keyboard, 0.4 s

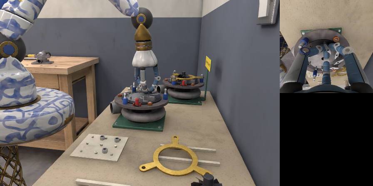R 26 213 768, 8 100 2, 73 -4 -69, 8, tips 0 -11 145, 14 7 147, -9 6 145. Base. Camera 317, 0 28 96, 100 -1 0

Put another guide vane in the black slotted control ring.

> z3 thumb -1 -5 1 index 15 8 8 middle -8 -1 3
